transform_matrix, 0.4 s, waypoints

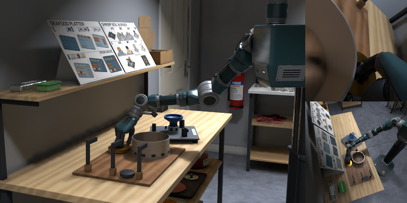R 616 -337 847, 11 -7 -99, 69 72 3, 21, tips 14 31 124, 23 66 125, 6 67 125, -10 40 59, -21 40 54. Base. Camera 590 1384 1390, -6 -98 -19, -100 6 0
matrix: -0.713 0.693 0.110 0.616 0.690 0.721 -0.069 -0.337 -0.127 0.027 -0.992 0.847; gripper: 0.021; thumb: 0.014 0.031 0.124; index: 0.023 0.066 0.125; middle: 0.006 0.067 0.125; ring: -0.010 0.040 0.059; little: -0.021 0.040 0.054
base: 0.000 0.000 0.000

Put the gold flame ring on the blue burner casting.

matrix: -0.703 0.684 0.195 0.617 0.699 0.715 0.014 -0.337 -0.130 0.146 -0.981 0.869; gripper: 0.006; thumb: 0.019 0.066 0.107; index: 0.021 0.047 0.118; middle: 0.005 0.050 0.118; ring: -0.010 0.042 0.056; little: -0.021 0.042 0.051
